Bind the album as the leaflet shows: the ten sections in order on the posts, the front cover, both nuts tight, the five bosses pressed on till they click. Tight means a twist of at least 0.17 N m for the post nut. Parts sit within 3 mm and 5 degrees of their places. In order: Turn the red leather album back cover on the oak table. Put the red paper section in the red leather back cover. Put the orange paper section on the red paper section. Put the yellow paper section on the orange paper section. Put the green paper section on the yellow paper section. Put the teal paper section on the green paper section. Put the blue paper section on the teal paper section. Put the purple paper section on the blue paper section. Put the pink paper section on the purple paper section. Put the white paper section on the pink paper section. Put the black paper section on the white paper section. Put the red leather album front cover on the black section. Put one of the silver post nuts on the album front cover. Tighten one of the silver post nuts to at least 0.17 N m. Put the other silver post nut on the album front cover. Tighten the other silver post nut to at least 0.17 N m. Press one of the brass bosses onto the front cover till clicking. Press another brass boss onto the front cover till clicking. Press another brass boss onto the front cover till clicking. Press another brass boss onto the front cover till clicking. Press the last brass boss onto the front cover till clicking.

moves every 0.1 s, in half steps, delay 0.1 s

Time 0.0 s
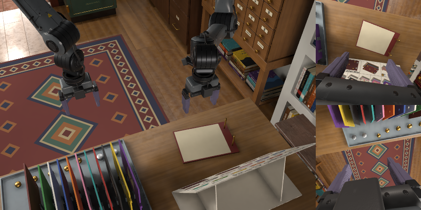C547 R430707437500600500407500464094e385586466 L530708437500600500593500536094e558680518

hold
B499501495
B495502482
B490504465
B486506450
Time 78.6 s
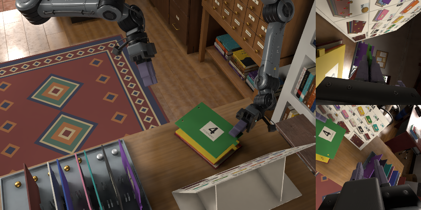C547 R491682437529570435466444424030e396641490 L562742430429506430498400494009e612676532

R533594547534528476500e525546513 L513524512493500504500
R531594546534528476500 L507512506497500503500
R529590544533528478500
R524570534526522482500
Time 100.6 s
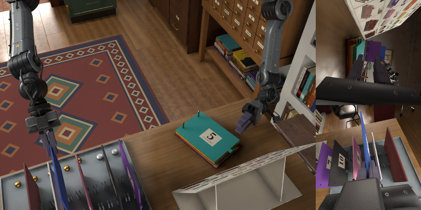C547 R412710393528565429407500464009e376641512 L573752448430509429488401499029e616675541

R545420510494488513500 L475420472515496498500
R573446521490480520500 L467414464518496497500
R598464528489474526500 L465414461518494495500e548440484
R612474531488472530500 L460418458521494493500
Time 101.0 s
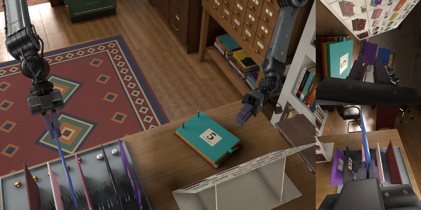C547 R422693395528564429411490456009e372634513 L568735443433518428486402489029e630663543

R614474530486472529500 L454424450524494494500
R612476531488470530500 L450430442527492493500
R610480531488470530500e525502463 L444432441529492494500
R610490529488472528500 L443432438531492492500
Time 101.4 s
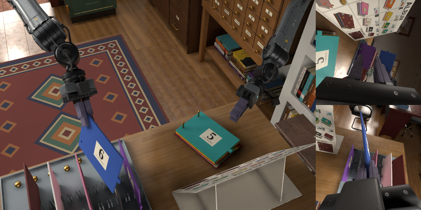C547 R446687403528564429427466440009e376635508 L558718432438534429482406470029e635654537

R608498528488472528500 L443434438531490492500
R606504530488472528500 L444434439531490492500
R606506530488474528500 L443436438531492492500
R606506528488474528500e557512452 L444436439531492492500
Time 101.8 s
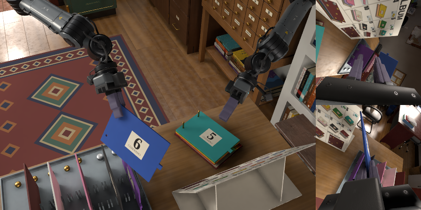C547 R470686409529564429451447431009e384638499 L546704419445553435481417448029e630652522

R601502526489474526500e559506452 L447438444529492492500
R578502520491480518500e547504465 L458450457522492494500
R552504515494486513500 L470470473516494496500
R526502509 L478496481509498496500
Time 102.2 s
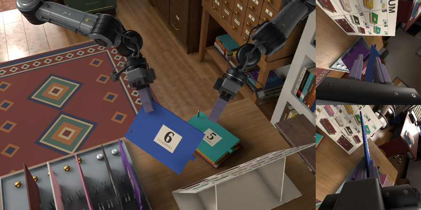C547 R491687414530564429475434429009e396640489 L535690406452568444481430431029e618648501

L481518480
R500498500498500499500 L475538472
L468546466
L471540469
